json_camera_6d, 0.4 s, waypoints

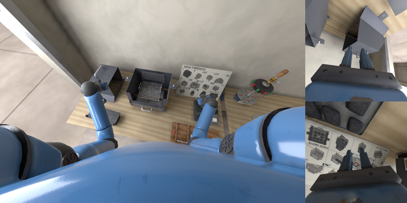R 424 -31 917, 9 -21 97, -92 35 16, 26. L -347 -105 727, -15 -18 97, -97 20 -11, 26. Base. Camera 905, 0 -48 -88
{"right": {"position": [0.424, -0.031, 0.917], "rotation": [0.375, 0.914, 0.158, -0.923, 0.351, 0.160], "gripper": 0.026}, "left": {"position": [-0.347, -0.105, 0.727], "rotation": [0.177, 0.962, 0.209, -0.973, 0.203, -0.109], "gripper": 0.026}, "base": [0.000, 0.000, 0.000]}

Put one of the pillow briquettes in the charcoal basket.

{"right": {"position": [0.433, 0.040, 0.900], "rotation": [-0.001, 0.999, -0.046, -0.990, 0.005, 0.140], "gripper": 0.059}, "left": {"position": [-0.347, -0.105, 0.727], "rotation": [0.178, 0.962, 0.209, -0.973, 0.203, -0.110], "gripper": 0.026}, "base": [0.000, 0.000, 0.002]}
